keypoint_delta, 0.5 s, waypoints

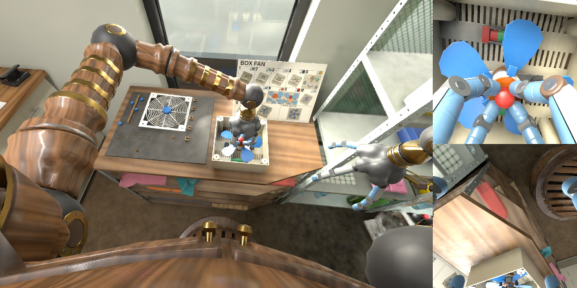R 447 606 222, -14 99 10, -98 -12 -16, 195, tips 0 -110 179, 109 0 179, 0 109 179, -109 0 179. L 116 733 443, 0 100 0, 69 0 72, 24, tips 0 22 179, 22 1 178, 0 -22 179, -22 0 178. Base. Head 6 60. Camera 819, 0 87 49, 100 0 0

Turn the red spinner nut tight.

R500500500500500500500500500t500500500i500500500m500500500r500500500 L499499500473499525530499474t500507500i506500500m500493499r493500500 B500500500 E499500
